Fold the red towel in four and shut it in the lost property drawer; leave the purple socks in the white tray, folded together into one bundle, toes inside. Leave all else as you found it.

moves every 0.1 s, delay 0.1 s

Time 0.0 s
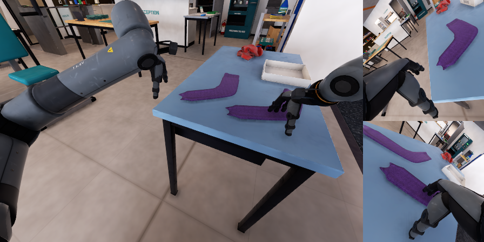C541 R583577341500600500511500599096t517487622i529606624m506607625r482607621e625543240 L478561366499600500490500400096t517513622i529394623m506393625r482393621e403553303

hold
R500499500 L500499500
R500495500e500495500 L500495500e500495500
R500490500e500490500 L500490500e500490500
R500486499e500486500 L500486499e500486500
R500483499e500482500 L500483499e500483500
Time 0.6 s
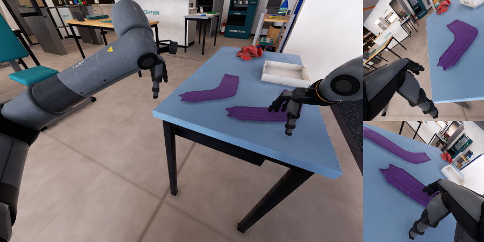C541 R583577341500600500511500599096t517487622i529606624m506607625r482607621e625542240 L478561366499600500490500400096t517513622i529394623m506393625r482393621e404552303

R499479500e500478500 L500479500e500478500
R499475500e500478501 L500475500e500476500
R500471500e500477501 L500471500e501475501
R500473500e500477500 L500473500e501476501
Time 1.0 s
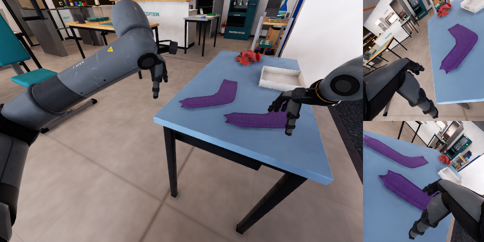C541 R583576340500600500511500599096t517487622i529606624m506607625r482607621e625542241 L478560366499600500490500400096t517513622i529394623m506393625r482393621e404552303

R500479500e500479500 L500479500e500480500
R500481500e500480500 L499481500e500481500
R500480500e500479500 L500480500e500479500
R500478500e500478500 L500478500e500478500
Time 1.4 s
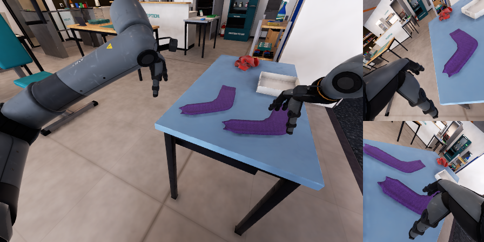C541 R583576340500600500511500599096t517487622i529606624m506607625r482607621e625542241 L478559366499600500490500400096t517513622i529394623m506393625r482393621e404552303

R500478500e500478500 L500478500e500478500
R500478500e500478500 L500478500e500478500
R500478500e500478500 L500478500e500478500
R500478500e500478500 L500479500e499478500
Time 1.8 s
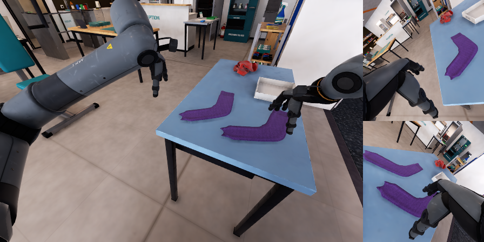C541 R583576341500600500511500599096t517487622i529606624m506607625r482607621e625542241 L478559366499600500490500400096t517513622i529394623m506393625r482393621e404551303

R500479500e500479500 L500479500e500479500
R500480500e500480500 L500479500e500480500
R500479500e500480500 L500479500e500480500
R500480500e500480500 L500481499e499481500
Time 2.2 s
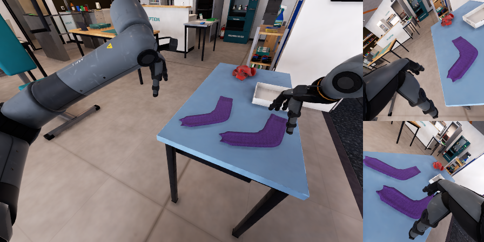C541 R583576341500600500511500599096t517487622i529606624m506607625r482607621e625542241 L478559366499600500490500400096t517513622i529394623m506393625r482393621e404552303

R500480500e500480500 L499480499e500481500
R500480499e500480500 L499480500e500480500
R500479499e500479500 L500479500e500478500
R500479500e500478500 L500479500e500478500
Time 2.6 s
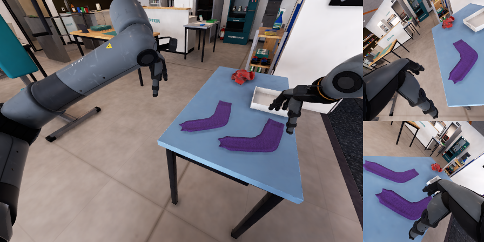C541 R583576340500600500511500599096t517487622i529606623m506607625r482607621e625542240 L478559366499600500490500400096t517513622i529394623m506393625r482393621e404552303

R500478500e500478500 L500478500e500478500
R500479500e500478500 L500479500e500478500
R500479500e500478500 L500479500e500478500
R500481500e500478500 L500480500e499479499
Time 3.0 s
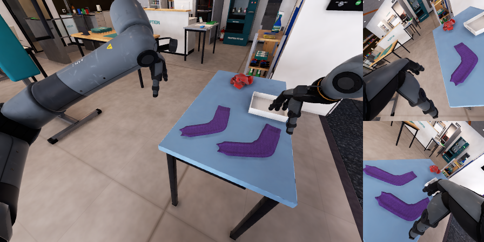C541 R583576341500600500511500599096t517487622i529606624m506607625r482607621e625542241 L478560366499600500490500400096t517513622i529394623m506393625r482393621e404552303

R500484500e500479499 L500483500e498481499
R499488499e500485499 L500488500e499486499
R499492500e500492500 L500493500e500492499
R500497500
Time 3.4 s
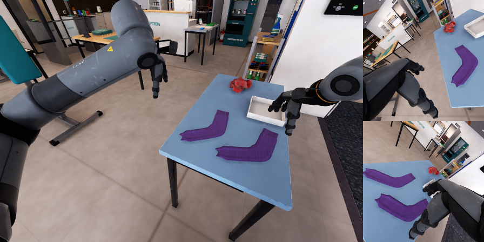C541 R583577341500600500511500599096t517487622i529606623m506607625r482607621e625543240 L478561366499600500490500400096t517513622i529394623m506393625r482393621e403553303

hold
hold
hold
hold
R497500500500500502500
